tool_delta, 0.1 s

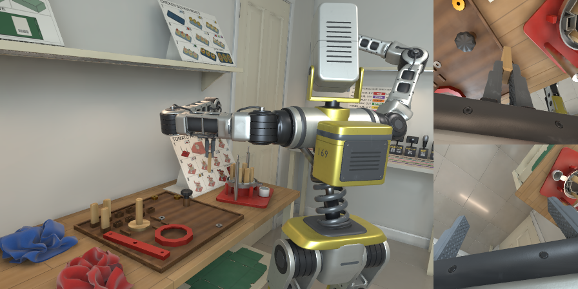R 502 4 1339, 0 100 0, -97 0 -26, 110. L -18 300 1283, 0 100 -1, 98 0 18, 11. Base. Camera 522, 1 20 98, 100 -4 0

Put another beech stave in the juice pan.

R500500500 L530554490499501478489 B500500500
